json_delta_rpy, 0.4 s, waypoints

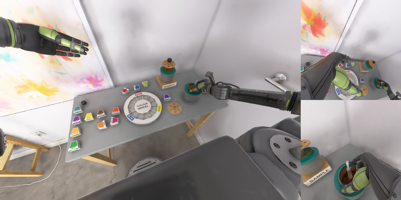R 453 -482 113, 58 33 -74, 51 -86 1, 55, tips 12 -2 125, 13 92 126, 6 45 63, -10 43 56, -22 41 51. L 503 67 444, -9 -87 -48, -95 -8 31, 96, tips 15 12 123, 21 -106 124, 4 -106 125, -13 -107 122, -28 -104 102. Base. Camera 94 -29 608, 57 -21 -80, -34 -94 0

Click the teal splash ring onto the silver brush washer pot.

{"right": {"position": {"x": -4.1, "y": -0.9, "z": 22.7}, "rotation": {"roll": 0.2, "pitch": 0.1, "yaw": 0.6}, "grip": 0.72, "thumb": {"thumb_x": 2.4, "thumb_y": -9.2, "thumb_z": -1.8}, "index": {"index_x": 1.9, "index_y": 12.3, "index_z": -1.9}, "middle": {"middle_x": 0.0, "middle_y": -1.0, "middle_z": 5.5}, "ring": {"ring_x": 0.0, "ring_y": -2.5, "ring_z": 3.5}, "little": {"little_x": 0.0, "little_y": -0.5, "little_z": 3.0}}, "left": {"position": {"x": 0.0, "y": 0.3, "z": -0.2}, "rotation": {"roll": -0.1, "pitch": -0.1, "yaw": 0.0}}, "base": {"forward": 0.1, "left": -0.6, "turn_left": 0.0}}
